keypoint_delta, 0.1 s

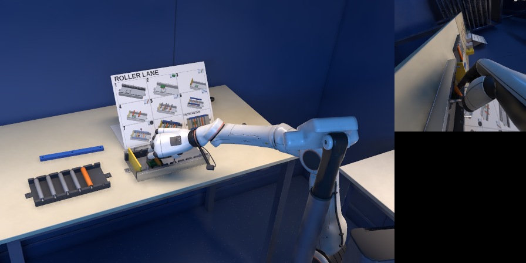R -89 1018 1347, -39 75 53, -90 -21 -37, 6, tips 15 47 175, 23 85 178, 9 64 89, -14 61 80, -31 60 72. Base. Camera 1054, 4 55 84, 100 -7 0

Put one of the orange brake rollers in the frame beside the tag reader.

R500500500504501502496499498t502496501i500500500m500500500r500500500l501499501 B500500500
